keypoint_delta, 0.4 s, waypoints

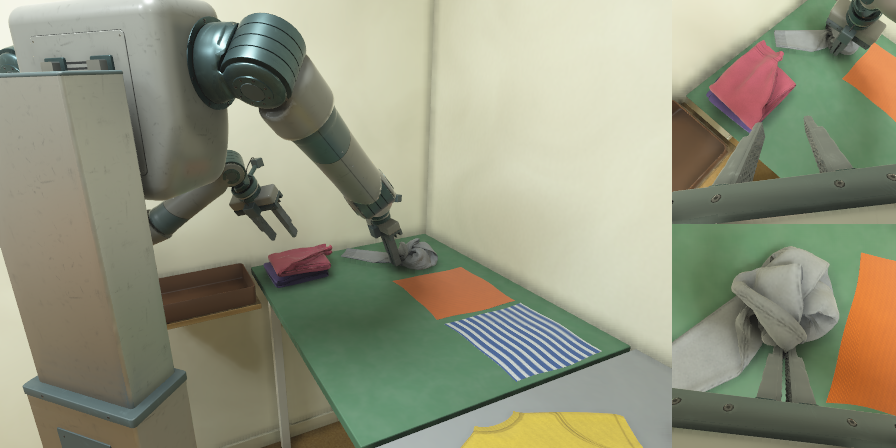R 177 608 1364, 31 94 17, 47 1 -88, 6. L -162 433 1181, 39 82 42, 90 -25 -35, 58. Base. Camera 1414, -1 33 94, 100 3 0

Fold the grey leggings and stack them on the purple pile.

R488443495513493514517494506 L500500500 B500500500
